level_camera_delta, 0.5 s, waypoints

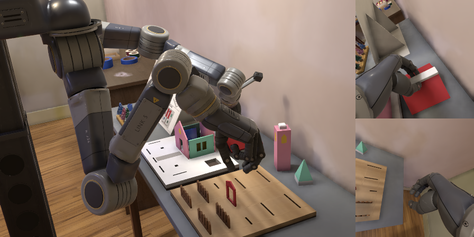R 84 413 720, -1 100 0, 100 1 -8, 14, tips 15 32 124, 24 61 125, 6 62 125, -10 41 66, -22 39 60. L 150 582 1298, 25 96 9, 35 0 -94, 16, tips 15 -31 124, 23 -62 125, 6 -62 125, -10 -40 62, -21 -40 56. Base. Camera 635, -4 39 92, 100 9 0

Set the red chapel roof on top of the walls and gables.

R501500500500500500499t500500500i500500500m500500500r500500500l500500500 L500490500500501500487t500492498i500505499m500505498r500500496l500499497 B500500500
